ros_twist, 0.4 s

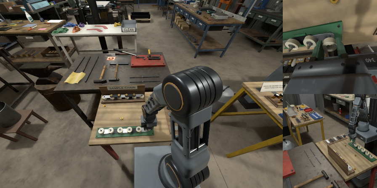R 307 104 63, -8 0 -100, 1 -100 0, 36. Base. Camera 19 163 724, 66 -3 -75, -5 -100 0

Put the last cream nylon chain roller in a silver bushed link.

twist: {linear: {x: 0.000, y: 0.000, z: -0.055}, angular: {x: 0.00, y: 0.00, z: 0.00}}
gripper: {position: 0.026}
cmd_vel: {linear: {x: 0.000, y: 0.000}, angular: {z: 0.000}}
